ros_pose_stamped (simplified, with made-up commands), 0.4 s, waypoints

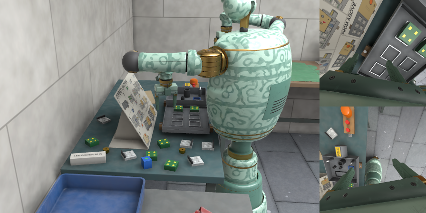R 420 -398 309, 1 0 -100, -50 -87 -1, 110. L 367 163 117, -1 0 -100, -51 -86 0, 80. Base. Camera -766 1293 792, 67 -64 -39, -69 -72 0
right_pose: {position: {x: 0.4205, y: -0.3981, z: 0.3085}, orientation: {x: -0.966, y: 0.258, z: -0.003, w: 0.002}}
right_gripper: {position: 0.1100}
left_pose: {position: {x: 0.3666, y: 0.1628, z: 0.1169}, orientation: {x: 0.965, y: -0.262, z: -0.004, w: 0.001}}
left_gripper: {position: 0.0800}
base: {forward: 0.0000, left: 0.0000, turn_left: 0.000}

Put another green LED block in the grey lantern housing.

right_pose: {position: {x: 0.4193, y: -0.3984, z: 0.3089}, orientation: {x: -0.966, y: 0.259, z: -0.004, w: 0.003}}
left_pose: {position: {x: 0.3661, y: 0.1628, z: 0.1171}, orientation: {x: 0.965, y: -0.262, z: -0.003, w: 0.001}}
base: {forward: 0.0016, left: 0.0016, turn_left: 0.167}
